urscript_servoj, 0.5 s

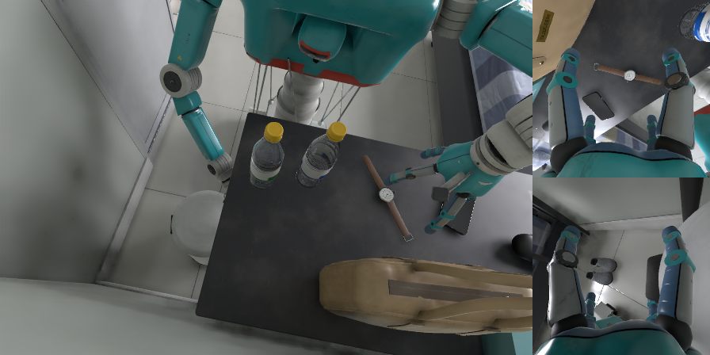R joints 30 24 -66 60 28 7 -173, 465 -88 403, 55 65 -52, -29 -43 -85, 126, tips 0 -73 123, 72 0 123, 0 73 123, -72 0 123. L joints 100 58 -65 92 -76 103 -32, 500 214 930, -1 0 -100, 0 -100 0, 126, tips 0 73 123, 73 0 123, 0 -73 123, -73 0 123. Torso joints 263. Camera 732 -90 1348, -41 3 -91, -18 98 11
servoj([0.5256, 0.4276, -1.1584, 1.0391, 0.4871, 0.1260, -3.0199]) # right
rq_move(0) # right
set_thumb([0.000, -0.073, 0.123]) # right
set_index([0.072, 0.000, 0.123]) # right
set_middle([0.000, 0.073, 0.123]) # right
set_ring([-0.072, 0.000, 0.123]) # right
servoj([1.7499, 1.0198, -1.1356, 1.6080, -1.3267, 1.7941, -0.5600]) # left
rq_move(0) # left
set_thumb([0.000, 0.073, 0.123]) # left
set_index([0.073, 0.000, 0.123]) # left
set_middle([0.000, -0.073, 0.123]) # left
set_ring([-0.073, 0.000, 0.123]) # left
set_torso([0.263])

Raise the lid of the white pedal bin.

servoj([0.3640, 0.5756, -0.8781, 1.4574, 0.3664, -0.0878, -2.7408]) # right
set_middle([0.000, 0.072, 0.123]) # right
servoj([1.7500, 1.0189, -1.1359, 1.6069, -1.3274, 1.7939, -0.5604]) # left
